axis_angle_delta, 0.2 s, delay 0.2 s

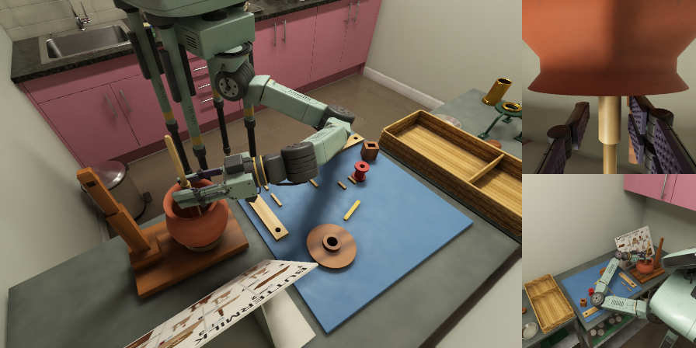R 531 -377 202, -57 -80 -17, 82 -58 1, 40. Base. Camera 910 -485 622, -52 44 -73, 67 74 -4

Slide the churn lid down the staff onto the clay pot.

position: 3.5 4.3 -0.1; rotation: 0.91 -0.35 0.21 1.9; gripper: 6.9
base: 0.0 0.0 0.0
